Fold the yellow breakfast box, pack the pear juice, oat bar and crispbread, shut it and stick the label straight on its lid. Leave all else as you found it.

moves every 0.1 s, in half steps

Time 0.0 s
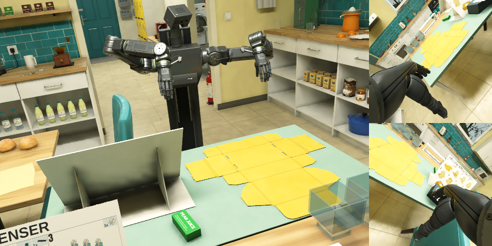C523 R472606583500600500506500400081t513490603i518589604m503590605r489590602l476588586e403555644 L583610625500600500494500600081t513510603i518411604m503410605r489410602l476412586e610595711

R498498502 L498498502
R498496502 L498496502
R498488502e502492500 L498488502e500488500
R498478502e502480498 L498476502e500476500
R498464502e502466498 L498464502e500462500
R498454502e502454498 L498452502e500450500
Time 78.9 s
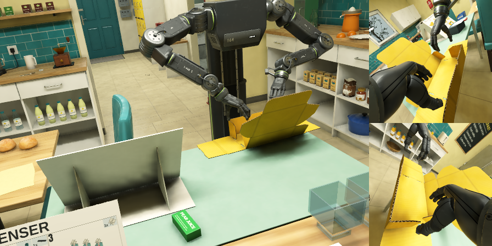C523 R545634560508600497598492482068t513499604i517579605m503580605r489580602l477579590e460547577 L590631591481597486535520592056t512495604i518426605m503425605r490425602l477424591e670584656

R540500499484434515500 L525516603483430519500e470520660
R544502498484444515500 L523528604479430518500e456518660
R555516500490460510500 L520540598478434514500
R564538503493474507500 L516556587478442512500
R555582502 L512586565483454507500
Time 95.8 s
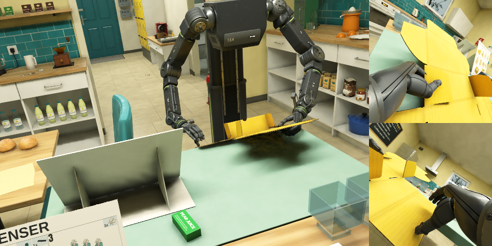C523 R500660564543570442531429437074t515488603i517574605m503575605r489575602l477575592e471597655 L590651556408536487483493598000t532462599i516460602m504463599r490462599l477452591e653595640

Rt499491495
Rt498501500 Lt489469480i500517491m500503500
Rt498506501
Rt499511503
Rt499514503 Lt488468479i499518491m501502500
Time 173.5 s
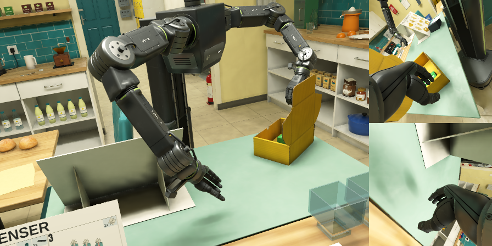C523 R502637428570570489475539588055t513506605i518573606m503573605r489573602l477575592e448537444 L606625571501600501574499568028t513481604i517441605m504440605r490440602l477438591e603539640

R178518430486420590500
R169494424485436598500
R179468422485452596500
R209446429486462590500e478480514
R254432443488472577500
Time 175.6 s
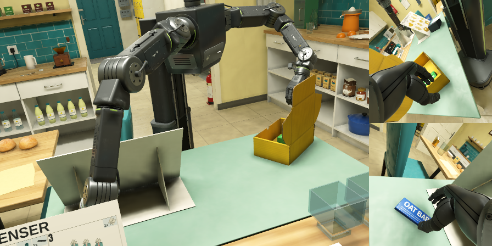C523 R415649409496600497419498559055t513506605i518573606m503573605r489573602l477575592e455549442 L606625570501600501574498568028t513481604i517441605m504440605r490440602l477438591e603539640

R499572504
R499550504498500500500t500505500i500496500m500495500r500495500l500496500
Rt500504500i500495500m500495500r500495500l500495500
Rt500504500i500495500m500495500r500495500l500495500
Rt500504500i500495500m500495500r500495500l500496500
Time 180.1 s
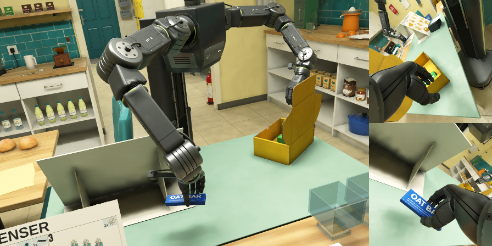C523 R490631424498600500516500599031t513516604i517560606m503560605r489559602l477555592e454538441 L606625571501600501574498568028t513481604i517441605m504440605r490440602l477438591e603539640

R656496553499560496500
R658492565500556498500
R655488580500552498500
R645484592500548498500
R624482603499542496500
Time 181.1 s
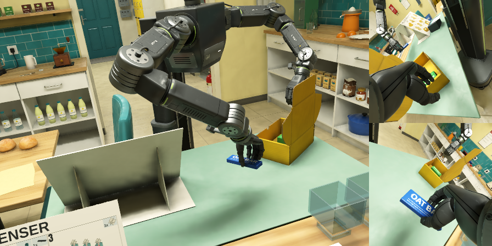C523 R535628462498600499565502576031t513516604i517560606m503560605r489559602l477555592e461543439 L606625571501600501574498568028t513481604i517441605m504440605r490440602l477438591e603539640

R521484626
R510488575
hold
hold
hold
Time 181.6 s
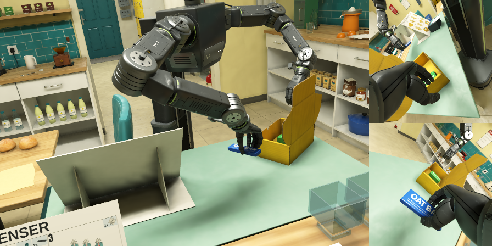C523 R537626475499600500567500575031t513516604i517560606m503560605r489559602l477555592e462545438 L606625571501600501574499568028t513481604i517441605m504440605r490440602l477438591e603539640

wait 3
R498500500
hold
hold
R498500500 B499503497
B495510489
B490522477
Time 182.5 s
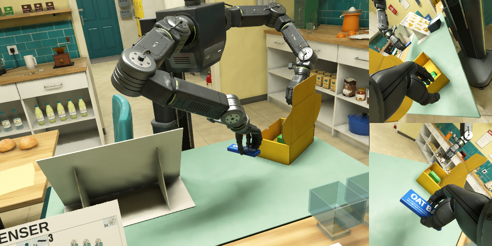C523 R536627475499600501567500574031t513516604i517560606m503560605r489559602l477555592e461545441 L607625570501600502575498567028t513481604i517441605m504440605r490440602l477438591e604539640

B486534465
B482544454
B479552446
B477558440
B476562436
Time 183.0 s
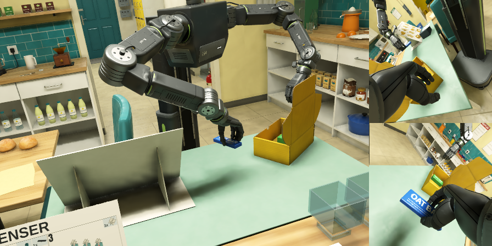C523 R525626492500600500577500563031t513516604i517560606m503560605r489559602l477555592e444545473 L609625576501600501583498555028t513481604i517441605m504440605r490440602l477438591e618539646

B475562435
R500500502 B476560438
B478556443
B480549449
B484540458
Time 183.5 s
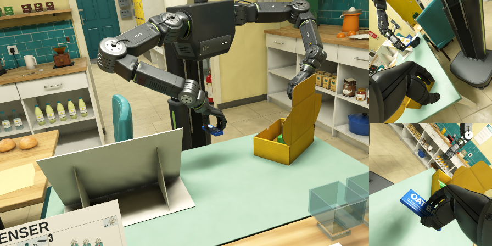C523 R514626523500600500590500543031t513516604i517560606m503560605r489559602l477555592e431545517 L615625584501600501594499534028t513481604i517441605m504440605r490440602l477438591e638539649

B488529469
B493517482
hold
hold
hold
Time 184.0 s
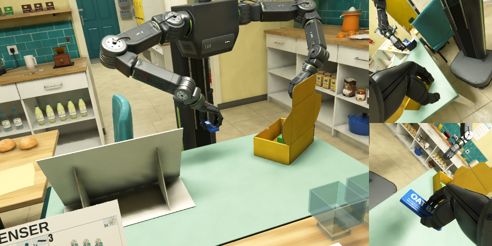C523 R512627530500600500593500538031t513516604i517560606m503560605r489559602l477555592e429545530 L616625585501600501596499528028t513481604i517441605m504440605r490440602l477438591e643539649

hold
hold
hold
hold
hold
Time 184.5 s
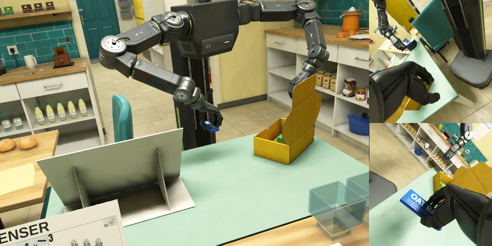C523 R512627530500600500593500538031t513516604i517560606m503560605r489559602l477555592e429545530 L616625586501600501596499528028t513481604i517441605m504440605r490440602l477438591e643539649

hold
hold
hold
R532500474500490500500
R567500445500480500500t501523494r500497500
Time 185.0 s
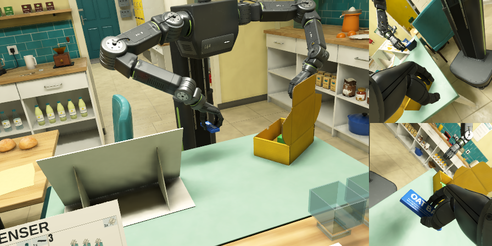C523 R512627529500600500592500538031t513516604i517560606m503560605r489559602l477555592e429545530 L616625585501600501596499528028t513481604i517441605m504440605r490440602l477438591e643539649

R600502425502472498500
R616500424502470498500
R620502436502470498500
R621500448500470498500
R619502462500472498500
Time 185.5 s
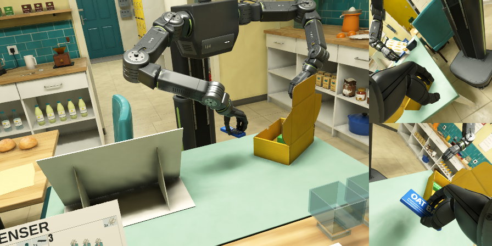C523 R536628514500600502582499558031t513516604i517560606m503560606r489559603l477555592e450557519 L616625585501600501596498528028t513481604i517441605m504440605r490440602l477438591e643538649

R619502474500474498500
R617504485498478498500
R617504497498480498500
R619506515498484498500r500496499
R620506535498486498500
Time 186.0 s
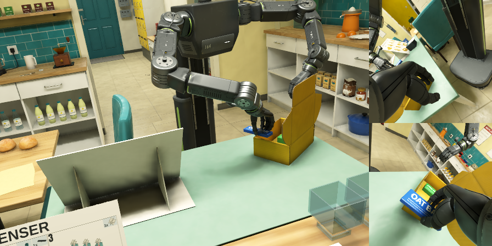C523 R559629513501600503572498569031t513516604i517560606m503560606r489559603l477555592e474564515 L616626585501600501596498528028t513481604i517441605m504440605r490440602l477438591e643538649

R618508556498488500500
R610510569498488500500
R596522570
R578542561
R553574543500498498500
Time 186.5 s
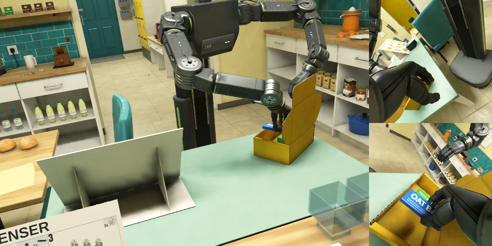C523 R579634524500600502568499573031t513516604i517560606m503560606r489559603l477555592e495568518 L616626586501600501596499528028t513481604i517441605m504440605r490440602l477438591e643538649

R529600527
R513612514
R503608508
R496584503
R496558503
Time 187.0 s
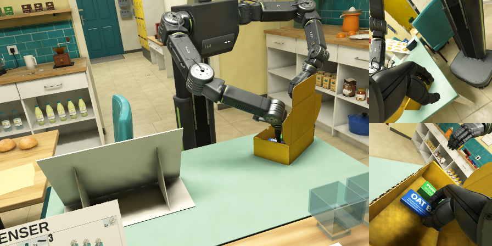C523 R582653527500600503568498574031t513516604i517560606m503560606r489559603l477555592e505577526 L616626585501600501596499528028t513481604i517441605m504440605r490440602l477438591e643538649

R504534509
R514518520
R521510527
R524506530
R516504521
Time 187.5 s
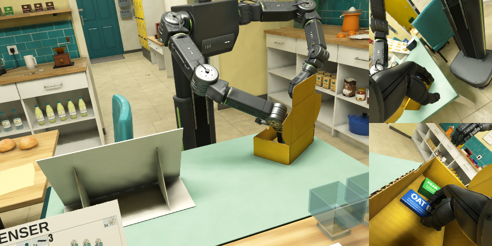C523 R586657531500600502568498574031t513516604i517560606m503559606r489559603l477555592e509579530 L616626586501600501596499528028t513481604i517441605m504440605r490440602l477438591e643538649

R508504513
hold
hold
hold
hold
Rt500512498i500493498m500497499r501498499
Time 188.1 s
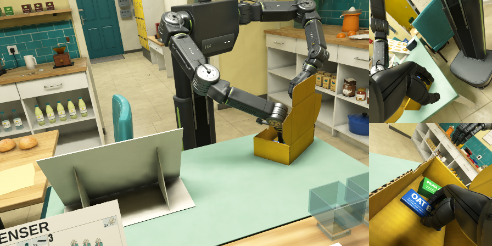C523 R587658532500600502568498574031t513516604i517559606m503559606r489559603l477555592e510580531 L616626585501600501596499528028t513481604i517441605m504440605r490440602l477438591e643538649

Rt500501500i500499500m500499500r500499500
Rt500499500i500501500m500501500r500501500l500501500
Rt500499500i500502500m500502500r500502500l500502500
Rt500499500i500503500m500503500r500503500l500503500
Rt500498500i500503500m500504500r500504500l500504500
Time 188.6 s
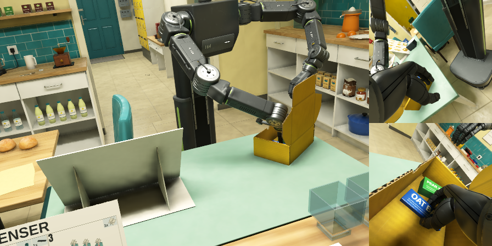C523 R587658532500600502568498574036t513513605i518562606m503561606r489562603l477557592e510580531 L616626585501600501596499528028t513481604i517441605m504440605r490440602l477438591e643538649

Rt500497500i500503500m500505500r500504500l500504500
Rt500498500m500505500
hold
hold
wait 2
R498492500
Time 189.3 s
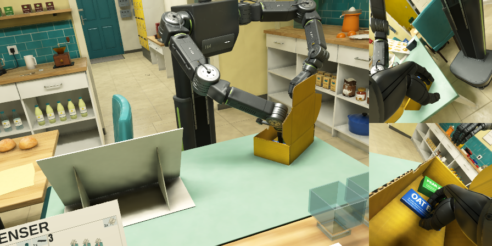C523 R587658532500600502568498574042t513511605i518565606m503566606r489565603l477560592e510580531 L616626585501600501596499528028t513481604i517441605m504440605r490440602l477438591e643538649

R496480501
R481476507
R455480522t500501500i500501500m500499500r500501500l500501500
R446488536t500502500l500507500
R458494538
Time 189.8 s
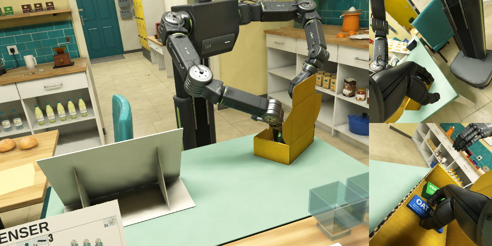C523 R581655535501600501568499574041t513512605i518565606m503566606r489566603l477564592e503579527 L616626585501600501596499528028t513481604i517441605m504440605r490440602l477438591e643538649

R482496534t500502500i500499500m500499500r501500500
R501498528i500499500
R507490519
R504476509
R498470502
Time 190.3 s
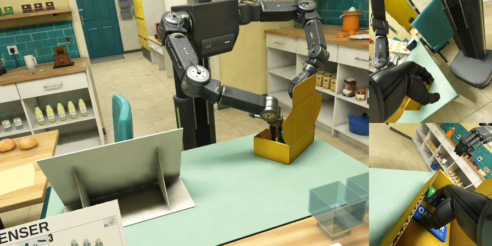C523 R581653539500600502568498574039t513513605i518565606m503564606r490566603l477567592e500578526 L617626586501600501596499528028t513481604i517441605m504440605r490440602l477438591e643539649

R496476499
hold
hold
R498496500
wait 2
R496460499
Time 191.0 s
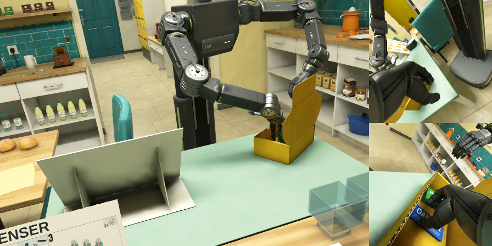C523 R581650539500600502568498574039t513513605i518565606m503565606r490566603l477567592e499577525 L616626585501600501596499528028t513481604i517441605m504440605r490440602l477438591e643538649

R491422496
R477390488e463440454
R460386481498496498500t500498500i500503500m500503500r500502500l499502500
R423406479488478492500t500492500i500508500m500508500r500508500l499508500
R389432480477456484500t500487500i500513500m500513500r500513500l500512498 L496498499
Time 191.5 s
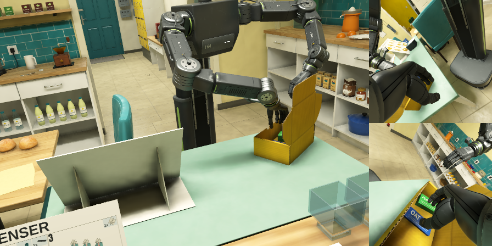C523 R576633536502600500566499575044t513511605i518568606m503568606r490568603l477570592e491567517 L616626586501600501596499528028t513481604i517441605m504440605r490440602l477438591e643538649

R360454481470440479500t500483500i500516500m500516500r500516499l500513496 L493498493500492500500
R346466481466432480500t500486500m500514500r500513499l500509496 L487498486498486500500
R342474482462430482500i500508499r500509500l500506497 L482500481498480500500
R341480486463430484500t500497499r500504500l499506497 L480502477498478498500
R343484486463432488500 L477504476498476498500
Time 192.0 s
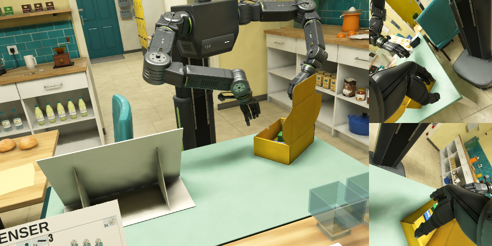C523 R549626532520596481530513595079t513493604i518585605m503586606r490587602l477582589e465559514 L614626583501600500593499537028t513481604i517441605m504440605r490440602l477438591e643539648

R341486488464432492500i500501500l499504498 L477504474498476498500
R341488488465436498500 L475506472498478500500
R342490490467438500500 L477508472498478500500
R342492490468440504500 L474510470498478500500
R344492490471442507500 L474510468498478498500e498514478
